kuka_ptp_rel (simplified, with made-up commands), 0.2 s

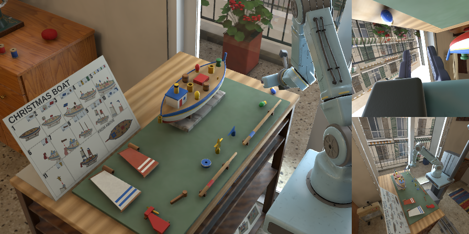R joints 40 48 -14 125 -12 -60 -147, 449 -397 86, 70 -41 -58, 52 86 1, 31. Torso joints 574. Base. Camera -31 942 1054, 44 -62 -65, -82 -57 0

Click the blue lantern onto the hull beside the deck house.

PTP_REL {A1 1.45, A2 2.95, A3 -0.82, A4 -3.49, A5 0.64, A6 2.57, A7 0.84}
